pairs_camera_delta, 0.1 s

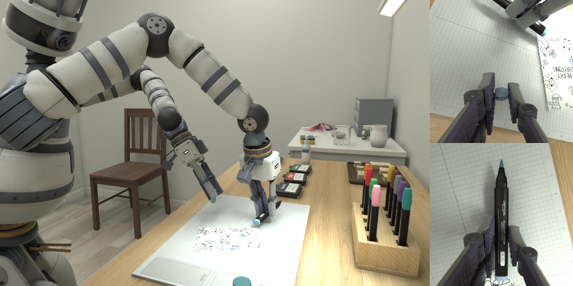R 128 159 726, 19 91 36, 79 7 -60, 16. L -6 129 787, 52 84 -15, -14 -9 -99, 15. Camera 339, -2 -98 -19

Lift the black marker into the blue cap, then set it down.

R: position x=-3 y=-8 z=-4 rotation rx=+0.8 ry=-8.4 rz=-4.1 grip=-15 | L: position x=+11 y=-11 z=+10 rotation rx=-13.1 ry=-14.0 rz=+5.2 grip=-15
